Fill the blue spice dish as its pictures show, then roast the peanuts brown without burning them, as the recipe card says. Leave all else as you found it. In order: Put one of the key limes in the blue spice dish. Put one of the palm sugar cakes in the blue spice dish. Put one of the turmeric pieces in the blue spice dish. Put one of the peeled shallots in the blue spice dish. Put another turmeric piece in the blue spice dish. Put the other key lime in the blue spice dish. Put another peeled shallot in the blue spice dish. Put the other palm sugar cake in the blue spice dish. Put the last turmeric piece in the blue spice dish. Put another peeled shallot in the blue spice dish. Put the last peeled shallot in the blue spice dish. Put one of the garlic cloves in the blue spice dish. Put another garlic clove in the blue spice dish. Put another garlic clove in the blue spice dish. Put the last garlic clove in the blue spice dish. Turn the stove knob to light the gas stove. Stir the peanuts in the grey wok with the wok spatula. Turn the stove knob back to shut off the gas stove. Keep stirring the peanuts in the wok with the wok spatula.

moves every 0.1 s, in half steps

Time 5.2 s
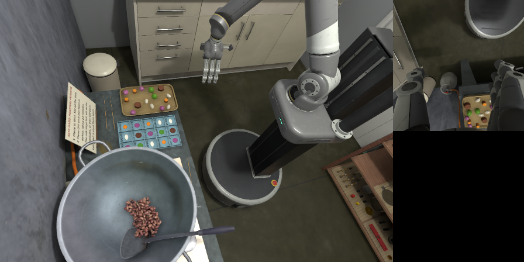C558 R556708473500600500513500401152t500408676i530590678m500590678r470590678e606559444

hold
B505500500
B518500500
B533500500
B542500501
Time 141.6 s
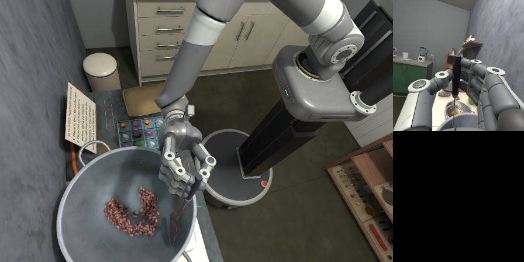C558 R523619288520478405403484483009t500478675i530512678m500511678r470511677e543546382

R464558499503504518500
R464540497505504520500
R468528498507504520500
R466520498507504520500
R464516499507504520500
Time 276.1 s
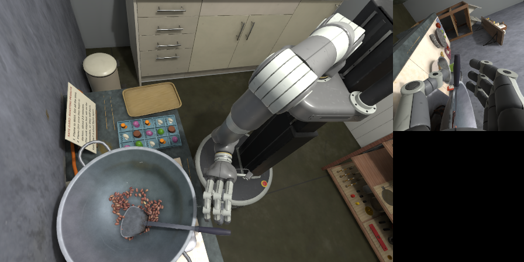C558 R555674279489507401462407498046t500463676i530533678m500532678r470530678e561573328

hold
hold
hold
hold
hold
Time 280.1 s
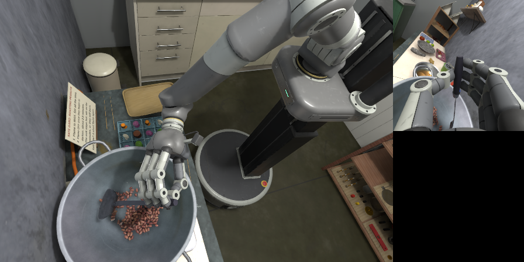C558 R507633282496509401423437497010t500482675i530516678m500515678r470513677e560541347

R433474515499500480500e478506526
R480504505499500482500t500528486i500484493m500483493e486512507
R524522494497502482500e494510498
R539514491497502484500e502500498
R538500495497500484500e506490502
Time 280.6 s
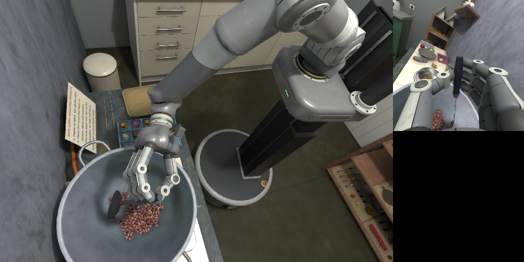C558 R503633283497508400412452499010t500482675i530516678m500515678r470513677e557542351

R536494495497500482500e506486504
R536492493497500482500e508486503
R536488493497500482500
R534476494499498482500
R528458496503498484500
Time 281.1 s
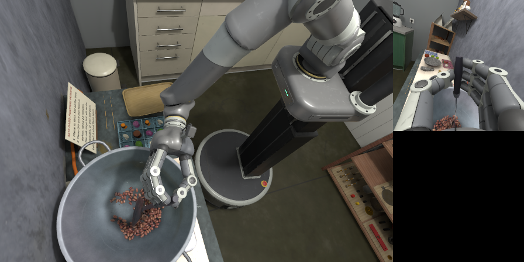C558 R513629281498506400405468500010t500482675i530515677m500515677r470514678e559537352

R524448496509500485500
R524456496513500485500
R526466494515500485500e554450496
R522468496517502485500e556452496
R524470494517502483500
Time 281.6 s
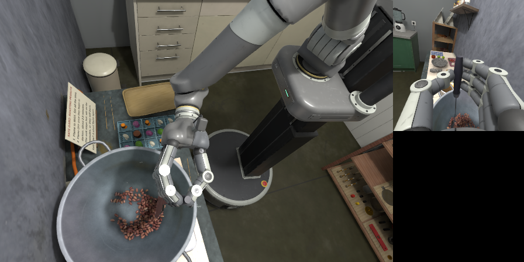C558 R520618280499518402401483498010t500482675i530515677m500515677r470514678e573522353

R524478496515502485500
R514498499511502491500
R490534503504498504500
R472560504499496514500
R462554507497496520500
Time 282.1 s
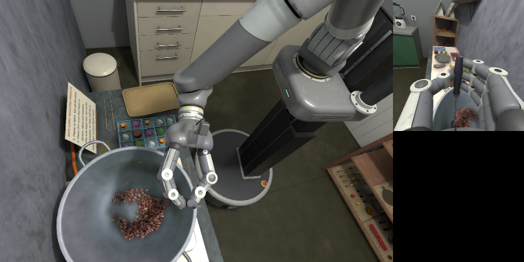C558 R520623280500525403401486497010t500482675i530515677m500515677r470514678e574523352

R465536509495496520500e465542485
R471526510495496520500
R469522508497498520500
R465518509497498520500
R467506508493498519500
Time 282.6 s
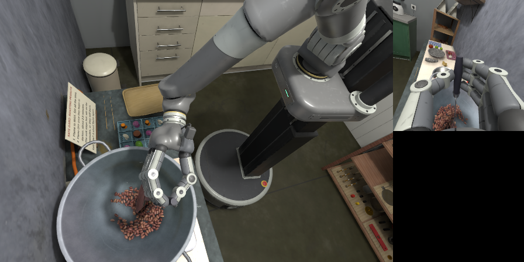C558 R510631282499522402406467494010t500482675i530515677m500515677r470514678e565533349

R476482506487498515500
R484470501481500513500
R486482499477500514500
R484498499473500514500e457544515
R478504498473502514500
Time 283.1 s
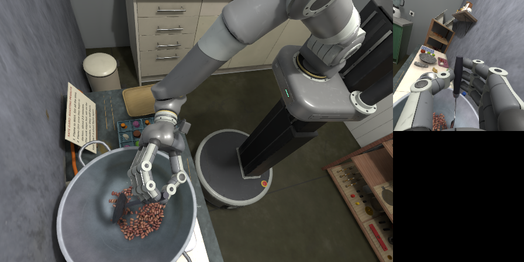C558 R505627283498503400411454501010t500482675i530515677m500515677r470514678e557539354

R480508495473502514500
R483516493475500514500
R485520493479502512500
R490512497t500527487m500482492
R498502500
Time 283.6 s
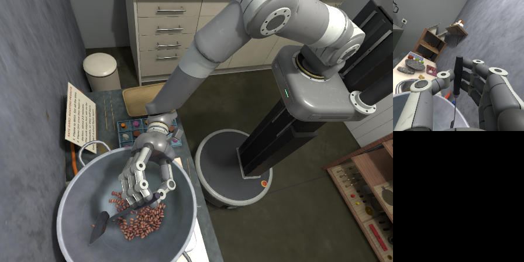C558 R500630281497483401417446512009t500482675i530516677m500514677r470514677e547553358

hold
hold
hold
hold
hold
